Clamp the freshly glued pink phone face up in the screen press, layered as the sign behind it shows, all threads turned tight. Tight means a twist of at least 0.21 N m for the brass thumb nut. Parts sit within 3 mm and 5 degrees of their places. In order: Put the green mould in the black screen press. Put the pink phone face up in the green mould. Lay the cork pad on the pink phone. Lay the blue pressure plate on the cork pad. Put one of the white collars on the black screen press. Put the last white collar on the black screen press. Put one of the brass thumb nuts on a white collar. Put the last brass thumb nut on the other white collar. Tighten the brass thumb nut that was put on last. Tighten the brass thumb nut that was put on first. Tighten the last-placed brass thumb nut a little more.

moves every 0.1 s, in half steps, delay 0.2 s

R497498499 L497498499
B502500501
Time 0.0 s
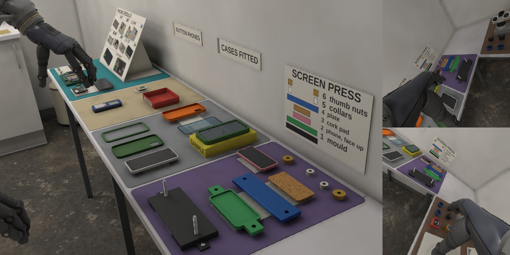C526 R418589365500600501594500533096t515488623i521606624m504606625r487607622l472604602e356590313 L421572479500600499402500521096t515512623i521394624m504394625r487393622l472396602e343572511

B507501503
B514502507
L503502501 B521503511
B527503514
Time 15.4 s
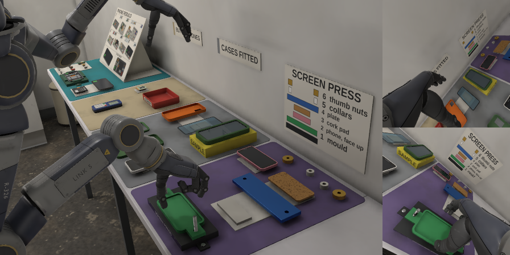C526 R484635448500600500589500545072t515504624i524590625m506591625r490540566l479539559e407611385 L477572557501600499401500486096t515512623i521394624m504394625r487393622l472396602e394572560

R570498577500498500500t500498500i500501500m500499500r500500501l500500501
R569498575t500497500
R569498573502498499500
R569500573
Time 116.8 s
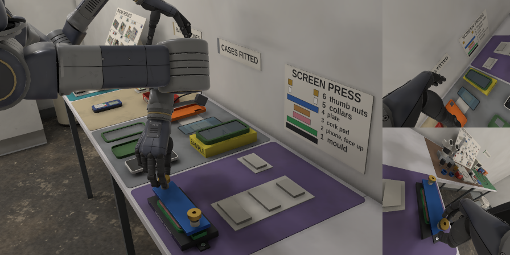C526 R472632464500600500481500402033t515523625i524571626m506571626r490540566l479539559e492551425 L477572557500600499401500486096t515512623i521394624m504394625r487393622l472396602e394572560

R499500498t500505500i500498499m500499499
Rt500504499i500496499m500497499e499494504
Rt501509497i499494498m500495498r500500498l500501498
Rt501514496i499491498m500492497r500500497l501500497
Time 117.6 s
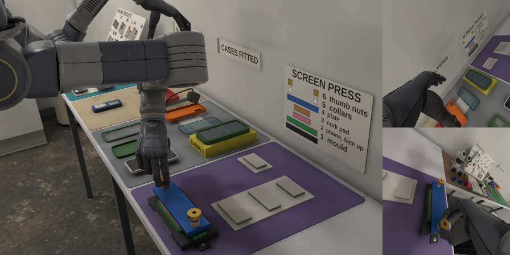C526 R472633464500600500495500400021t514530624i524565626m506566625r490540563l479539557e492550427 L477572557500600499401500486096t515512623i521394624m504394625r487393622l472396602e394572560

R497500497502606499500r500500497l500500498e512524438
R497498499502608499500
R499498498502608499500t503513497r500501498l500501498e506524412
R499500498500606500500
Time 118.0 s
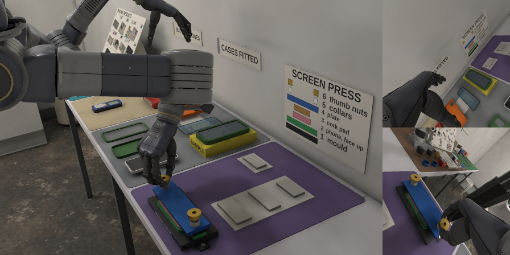C526 R472633464500600500431500427021t514529624i525565626m506565625r490540559l479540554e494555416 L477572557500600499401500486096t515512623i521394624m504394625r487393622l472396602e394572560

R497500499500606500500e494518399
R497498499502608499500m500494498r499501499l500501499
R499498498502608499500e479510391
R499500498500608500500
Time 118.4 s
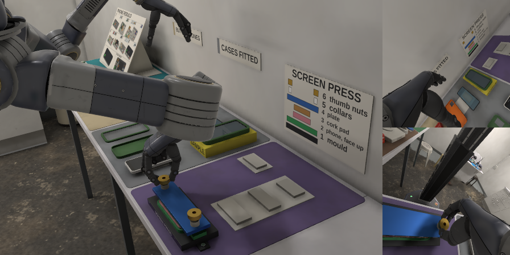C526 R472633464500600499400500501021t516529624i525565626m506564625r490541558l479541552e494560395 L477572557501600499401500486096t515512623i521394624m504394625r487393622l472396602e393572560

R497500499500604500500t501514496r500501499e473492414
R497498499502594499500
R498498501502576499500t501509498i499495499m500496499e489472457
R498498501503542501500t501502500i500499500m500499500
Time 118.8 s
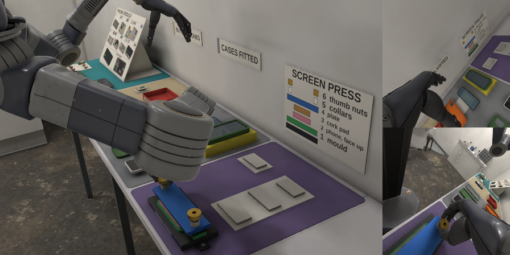C526 R473633464500600499433501574021t515529624i524565626m507565625r490542557l478542551e489560373 L477572557500600499401500486096t515512623i521394624m504394625r487393622l472396602e394572560

R498498501501502502500t501499500i500501500m500501500r500499501
R500500500498460501500t501498500i500503500m500502500
R498500501499428498500t501497500i500504500m500503500
R497500499500406500500t500496500i500505500m500505500r500500501l500500501e523518568
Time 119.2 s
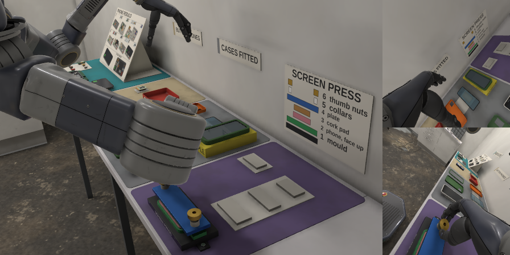C526 R472633464500600500460500592023t514527625i525566626m507566626r490542556l478542551e487557368 L477572557500600499401500486096t515512623i521394624m504394625r487393622l472396602e394572560

R497500499500396500500i499503500r500498503l500498504
R498498501500392500500r500499506l500499503e528496604
R498498501500392500500l501499505
R498498501500392500500r500500503l500500503e515486615
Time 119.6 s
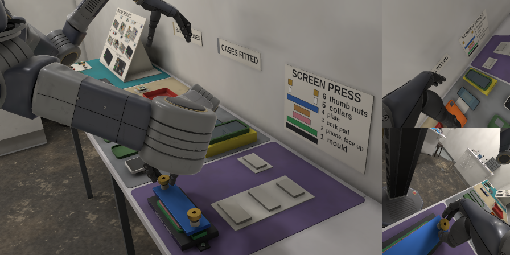C526 R473633464500600500412500548032t515524624i524571626m507571626r490541558l478541553e491561381 L477572557500600499401500486096t515512623i521394624m504394625r487393622l472396602e394572561

R497500499500392500500r500500502l500500503e508480613
R499500498499392498500r500500502
R499500498499392498500r500500502e492478597
R497498497500392500500r500500502l501500501
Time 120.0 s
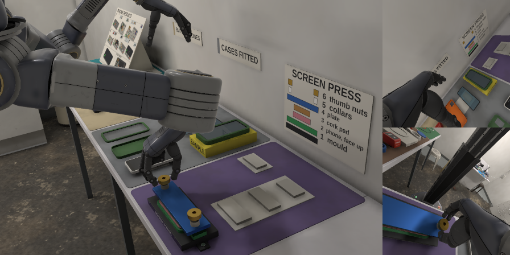C526 R472633464499600500406500467033t515523624i524571626m507571626r490540564l478540557e495558405 L477572557500600499401500486096t515512623i521394624m504394625r487393622l472396602e394572560

R499498498500394500500e488472569
R499500498500402500500l500499501
R499500498500420500500t500505500i500493500m500494500l500499501
R497500497500454500500
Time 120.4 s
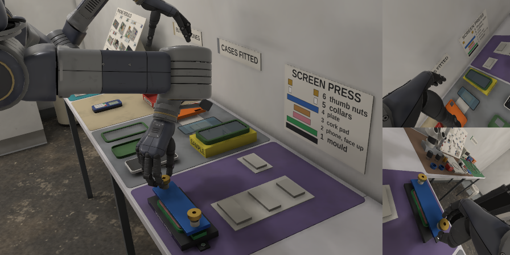C526 R472633464500600500461500408033t515523624i524571626m507571626r490540566l479540559e493552422 L477572557500600499401500486096t515512623i521394624m504394625r487393622l472396602e394572560

R499500496499484498500t500505500i500493500m500494500
Rt500505500i500498499m500494499
R499498498500508500500t500504499i499496499m500498499e500498500
R499500498500540500500t501509497i499494498m500496498r500500498l501500498e504504486
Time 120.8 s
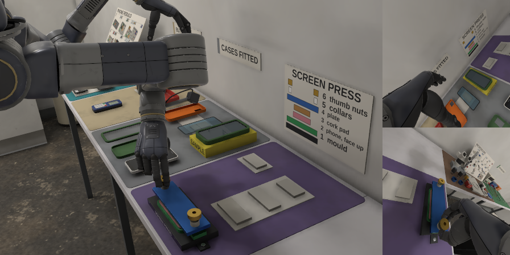C526 R472633464500600500499500400024t515527625i524566626m507566626r490540566l478539560e491550427 L477572557500600499401500486096t515512623i521394624m504394625r487393622l472396602e394572561

R499500498502574499500t501513496i499492498m499494497r500500497
R497498499502594499500t502512497r500500497l501500497e510524453
R497498499501604502500t502512497i499492498m499493497r500500497
R497498499501608502500r500500497l501500498e511524427
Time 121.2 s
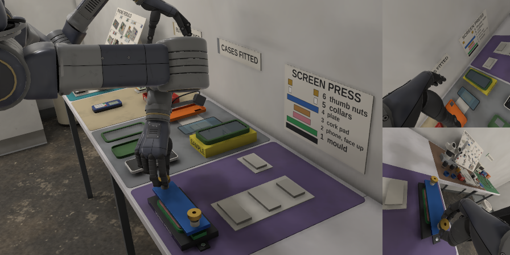C526 R473633464500600500470500405021t515529624i524564626m507566625r490540565l479539558e492552424 L477572557500600499401500486096t515512623i521394624m504394625r487393622l472396602e394572560

R497498499502608499500r500500497l500500498
R497498499502608499500t501513497m500493498r500500497l500500498e504520405
R497498499500608500500
R499498498500606500500r500501497l500501498e488514395
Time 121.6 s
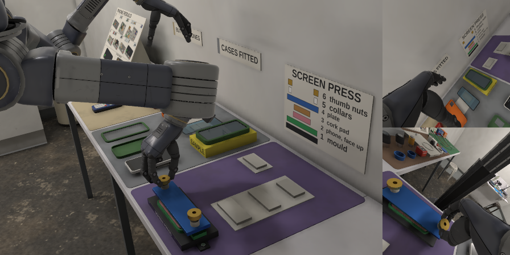C526 R473633464500600500410500456021t515528624i524564626m506565625r490540561l479539555e495557408 L477572557500600499401500486096t515512623i521394624m504394625r487393622l472396602e394572560

R499500498502608499500
R497500499500608500500e473504395
R498498501500606500500r500501499l500501498
R500498500500598500500t502514496e479480431
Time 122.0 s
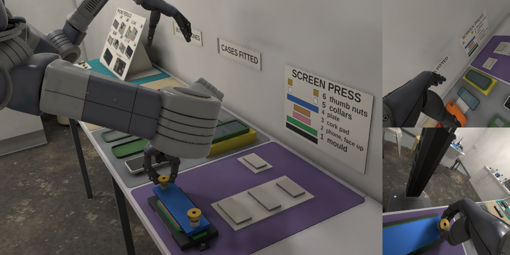C526 R472633464500600500407500537021t515528624i524564626m506565625r490540558l479540553e492561384 L477572557500600499401500486096t515512623i521394624m504394625r487393622l472396602e394572561

R500498500502582499500t502510497i499495498m500495498l500500499
R498498501502548499500t500503500i500498500m500499500l500500501
R500498500502508499500t500499500i500501500m500501500r500499501
R500500500500462500500t500498500i500502500m500502500l500500501e496536514
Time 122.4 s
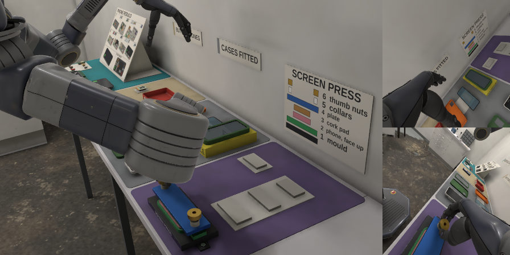C526 R472633464500600499455501589021t514528624i524563626m506565625r490541557l478541551e487557369 L477572557501600499401500486096t515512623i521394624m504394625r487393622l472396602e394572560

R500500500498426501500t500497500i500504500m500503500
R498500501500406500500t500496500i500505500m500505500
R496500501500396500500i499506500r500500502l501499504e531506591
R496498499500392500500i499503500r499501505l500499503
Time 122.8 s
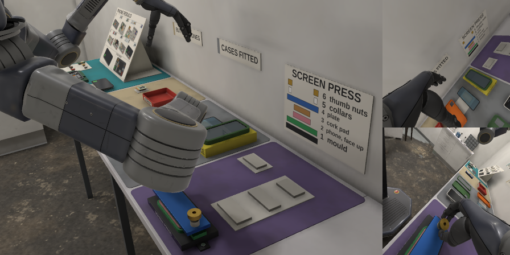C526 R473633464500600500437500577027t514525625i525567626m506567626r491540558l478541552e487562372 L477572557500600499401500486096t515512623i521394624m504394625r487393622l472396602e394572560

R498498501500392500500e526484609
R497498499500392500500r500500504l500500502
R497498499498392501500r500499503e509476608
R499500498500392500500r500500502e502466608
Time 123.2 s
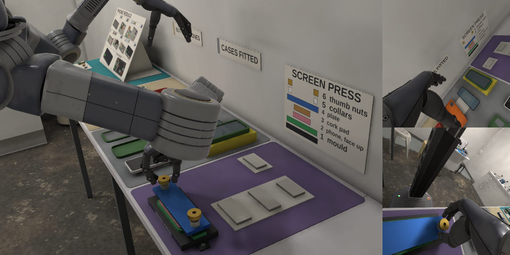C526 R473633464500600500400500508034t514522625i524571626m506571626r490541562l478540555e493561393 L478572557500600499401500486096t515512623i521394624m504394625r487393622l472396602e394572560

R499500498499392498500t501500500r500500502l500500502
R497500499499392498500e489474585
R497500499500396500500
R499498498500404500500l501500501e489474552
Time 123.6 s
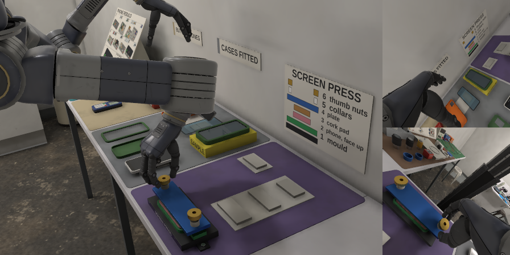C526 R473633464500600500427500431034t515522625i524571626m506571626r490540565l478540557e494555415 L477572557500600499401500486096t515512623i521394624m504394625r487393622l472396602e394572560

R499498496500418500500t500506500i500493500m500494500l501499501
R499500496500452500500
Rt500506500i500493500m500494500
Rt500505499i500498499m500495499
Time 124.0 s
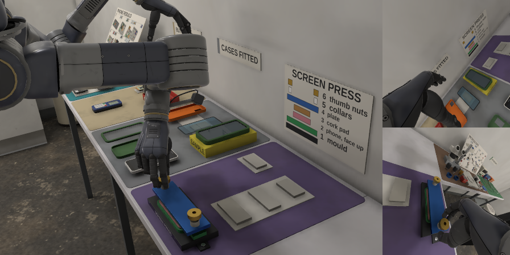C526 R472633464500600500492500400031t515524625i524570626m506570626r490540566l479539559e492550427 L477572557500600499401500486096t515512623i521394624m504394625r487393622l472396602e394572560

R499500498500500500500t500503499i499496499m500498499
Rt500508498i499494498m500496498r500500498l500500498
Rt501510497i499492498m500495498r500500497l501500497
R499500498500510500500r500500497
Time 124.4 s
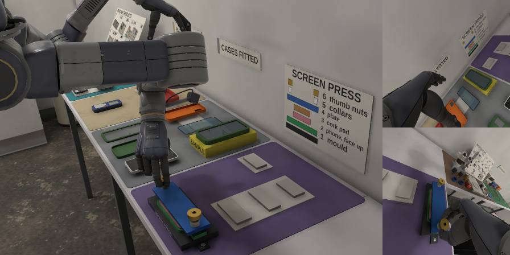C526 R472633464500600500499500400023t515528624i524566626m506565626r490540566l479539559e491550428 L477572557500600499401500486096t515512623i521394624m504394625r487393622l472396602e394572560

R499498498500542500500r500500497l501501497e504506486
R499498498502574499500r500500497
R499500498502594499500r500500497l500500498e510524453
R499500498500604500500t502510498r500500497l500500498
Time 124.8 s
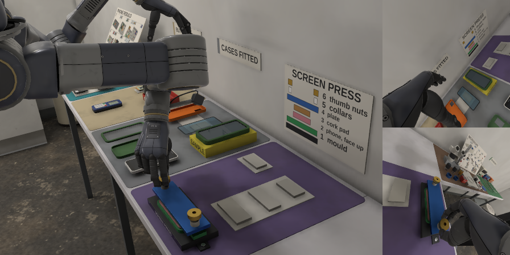C526 R472633464500600500477500403021t515528624i524565626m506565625r490540562l479540555e492551426 L477572557501600499401500486096t515512623i521394624m504394625r487393622l472396602e394572560

R499498498500608500500l500500498e511524427
R499498498502608499500t502509498r500501497l500501498
R497500499502606499500t502510497e504518405
R497500499500606500500t502509498l500501499
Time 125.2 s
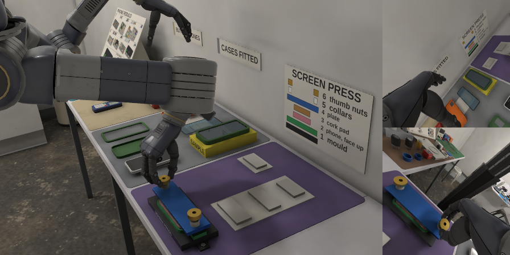C526 R473633464500600500414500448021t515529624i524565626m506565625r490540559l479540553e494556413 L477572557500600499401500486096t515512623i521394624m504394625r487393622l472396602e394572560

R499498498500608500500r499501499l500501499e488516395
R499498498502608499500t502510498
R499500498502608499500r500501499e474504397
R497498499500606500500t502512497r500502499
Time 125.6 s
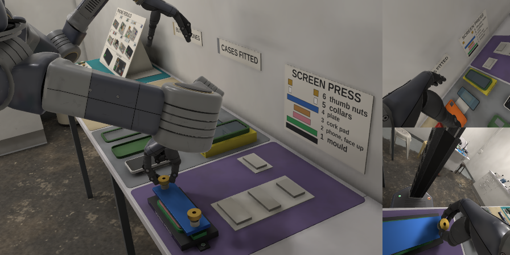C526 R473633464500600499404500528021t515528624i524565626m506564625r490541557l478541551e493560391 L477572557500600499401500486096t515512623i521394624m504394625r487393622l472396602e394572560

R499498498500596500500t502510497e479480431
R500500500502580499500t503512497m500495498
R498498501502548499500t503513497i498492498
Rt502512497
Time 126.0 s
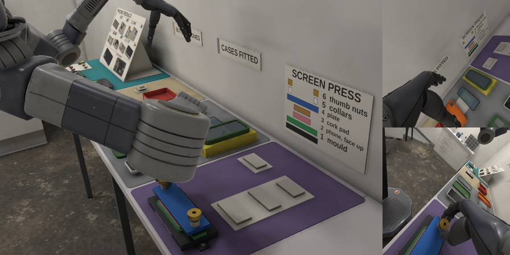C526 R473633464500600499450501586021t515528624i524565626m506564625r490543556l478541551e488558371 L477572557500600499401500486096t515512623i521394624m504394625r487393622l472396602e394572561

Rt502510497i499494498m499496498
hold
R498498501500500500500t501508498i499495499m500498499
Rt500503500i499498500m501500500
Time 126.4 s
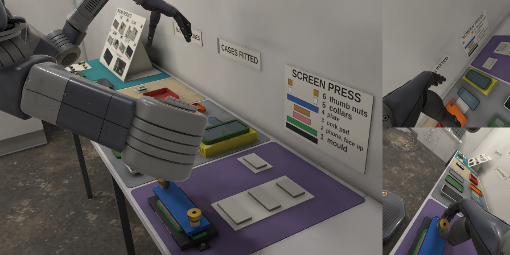C526 R473633464500600500462500592021t516528624i524564625m506564625r490543556l478541551e487556368 L478572557500600499401500486096t515512623i521394624m504394625r487393622l472396602e394572560

Rt500499500i500501500m501501500
R497498499t500498500i500502500m500502500
Rt500497500i500504500m500504500
Rt500497500i500505500m500505500
Rt500494500i500508500m500508501r500498503l500500503
Rr500497504l500499503
